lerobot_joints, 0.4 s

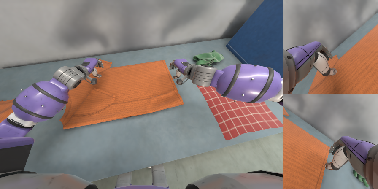R joints 81 62 -88 117 9 -45 77, 521 -188 884, 29 6 -96, 93 20 30, 42, tips 15 19 124, 21 75 126, 4 75 125, -12 76 122. L joints 32 50 -24 114 15 -46 41, 532 248 886, 36 -5 -93, -93 9 -37, 42, tips 15 -19 124, 21 -75 125, 4 -75 125, -12 -75 122. Torso joints 456. Base. Head 0 62. Camera 139 0 1322, 47 0 -88, 0 -100 0
{"right_j1.pos": 81.4, "right_j2.pos": 61.8, "right_j3.pos": -88.3, "right_j4.pos": 116.6, "right_j5.pos": 8.8, "right_j6.pos": -45.4, "right_j7.pos": 77.1, "right_grip.pos": 43, "right_thumb_x.pos": 15.5, "right_thumb_y.pos": 18.7, "right_thumb_z.pos": 124.4, "right_index_x.pos": 20.8, "right_index_y.pos": 75.5, "right_index_z.pos": 125.8, "right_middle_x.pos": 4.2, "right_middle_y.pos": 75.4, "right_middle_z.pos": 125.1, "right_ring_x.pos": -12.1, "right_ring_y.pos": 75.9, "right_ring_z.pos": 121.6, "left_j1.pos": 31.7, "left_j2.pos": 50.0, "left_j3.pos": -24.2, "left_j4.pos": 114.2, "left_j5.pos": 15.5, "left_j6.pos": -45.8, "left_j7.pos": 41.1, "left_grip.pos": 43, "left_thumb_x.pos": 15.4, "left_thumb_y.pos": -18.5, "left_thumb_z.pos": 124.2, "left_index_x.pos": 21.2, "left_index_y.pos": -75.1, "left_index_z.pos": 125.3, "left_middle_x.pos": 4.2, "left_middle_y.pos": -75.2, "left_middle_z.pos": 125.4, "left_ring_x.pos": -12.1, "left_ring_y.pos": -75.3, "left_ring_z.pos": 121.5, "t1.pos": 455.7, "forward.pos": 0.0, "left.pos": 0.0, "turn_left.pos": 0.0, "pan.pos": 0.0, "tilt.pos": 62.1}

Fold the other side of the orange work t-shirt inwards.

{"right_j1.pos": 90.8, "right_j2.pos": 51.7, "right_j3.pos": -91.8, "right_j4.pos": 101.2, "right_j5.pos": 28.5, "right_j6.pos": -43.3, "right_j7.pos": 64.9, "right_grip.pos": 44, "right_thumb_x.pos": 15.4, "right_thumb_y.pos": 18.8, "right_thumb_z.pos": 124.4, "right_index_x.pos": 20.9, "right_index_y.pos": 75.5, "right_index_z.pos": 125.8, "right_middle_x.pos": 4.2, "right_middle_y.pos": 75.4, "right_middle_z.pos": 125.1, "right_ring_x.pos": -12.0, "right_ring_y.pos": 76.0, "right_ring_z.pos": 121.6, "left_j1.pos": 48.0, "left_j2.pos": 46.3, "left_j3.pos": -29.1, "left_j4.pos": 97.2, "left_j5.pos": 27.5, "left_j6.pos": -52.8, "left_j7.pos": 33.8, "left_grip.pos": 44, "left_thumb_x.pos": 15.3, "left_thumb_y.pos": -18.5, "left_thumb_z.pos": 124.2, "left_index_x.pos": 20.8, "left_index_y.pos": -75.6, "left_index_z.pos": 124.9, "left_middle_x.pos": 4.2, "left_middle_y.pos": -75.2, "left_middle_z.pos": 125.4, "left_ring_x.pos": -12.0, "left_ring_y.pos": -75.3, "left_ring_z.pos": 121.5, "t1.pos": 456.5, "forward.pos": -0.1, "left.pos": -0.2, "turn_left.pos": 0.0, "pan.pos": 0.0, "tilt.pos": 62.0}
